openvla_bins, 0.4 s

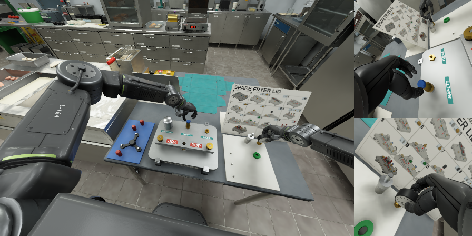R 482 105 639, 0 65 76, 14 -75 65, 23, tips 13 23 103, 20 59 105, 5 59 104, -8 34 55, -18 33 49. L 66 -1 652, 0 66 75, -92 29 -26, 35, tips 14 -16 104, 20 -64 106, 5 -63 105, -8 -34 51, -18 -33 47. Base. Camera 1437, 0 -65 -76

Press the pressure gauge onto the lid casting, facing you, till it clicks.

128 128 129 128 128 128 92 128 128 128 128 127 128 128 127 128 128 128 128 128 128 128 127 127 127 128 128 128 111 128 128 128 128 128 128 128 128 128 128 128 131 128 128 129 128 128 128
